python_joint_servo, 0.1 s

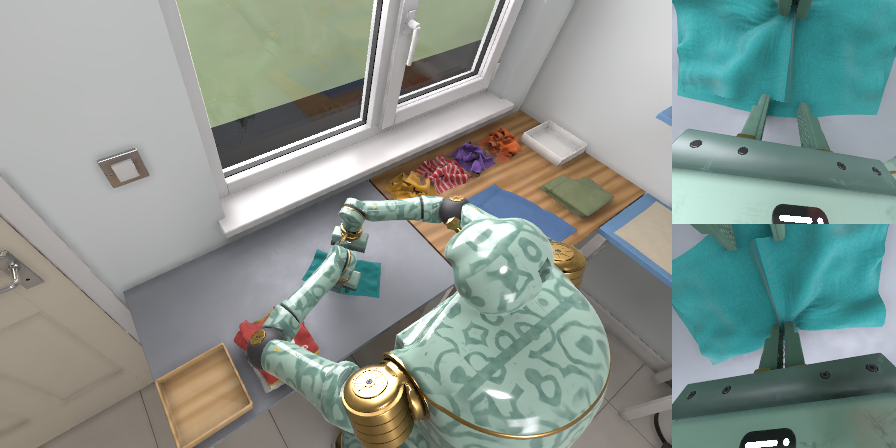R joints 77 13 -85 68 -129 94 75, 524 -35 15, -13 14 -98, 76 65 -1, 4. L joints 64 23 -78 102 -158 101 170, 452 39 17, 11 -14 -98, -80 -60 0, 36. Torso joints 276. Base. Camera 32 397 1049, 49 -37 -79, -56 -83 5
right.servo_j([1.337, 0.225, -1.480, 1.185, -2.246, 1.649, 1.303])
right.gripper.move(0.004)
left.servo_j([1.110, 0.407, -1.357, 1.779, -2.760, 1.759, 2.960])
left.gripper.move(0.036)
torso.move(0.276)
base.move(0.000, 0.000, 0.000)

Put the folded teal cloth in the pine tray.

right.servo_j([1.332, 0.222, -1.480, 1.177, -2.247, 1.643, 1.301])
right.gripper.move(0.000)
left.servo_j([1.110, 0.409, -1.357, 1.782, -2.760, 1.760, 2.960])
